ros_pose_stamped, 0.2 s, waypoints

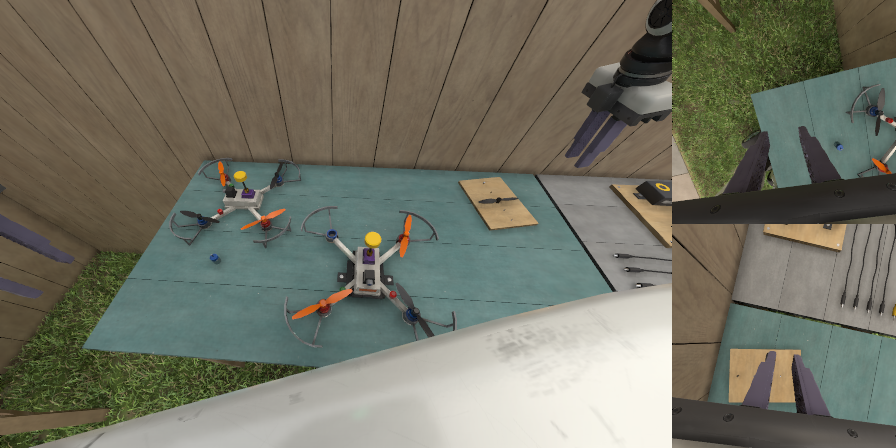R 432 -654 194, -5 -23 -97, -97 22 0, 25. L 381 379 199, 0 0 -100, 92 -38 0, 45. Base. Camera 143 -18 514, 58 -13 -80, -23 -97 0
right_pose: {position: {x: 0.4318, y: -0.6543, z: 0.1937}, orientation: {x: 0.618, y: -0.777, z: 0.074, w: 0.094}}
right_gripper: {position: 0.0248}
left_pose: {position: {x: 0.3809, y: 0.3791, z: 0.1988}, orientation: {x: -0.831, y: -0.556, z: -0.001, w: 0.001}}
left_gripper: {position: 0.0446}
base: {forward: 0.0000, left: 0.0000, turn_left: 0.000}

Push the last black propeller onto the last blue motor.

right_pose: {position: {x: 0.4320, y: -0.6522, z: 0.1950}, orientation: {x: 0.619, y: -0.776, z: 0.075, w: 0.094}}
left_pose: {position: {x: 0.3790, y: 0.3808, z: 0.1988}, orientation: {x: -0.829, y: -0.559, z: -0.001, w: 0.000}}
base: {forward: -0.0180, left: -0.0008, turn_left: 0.069}
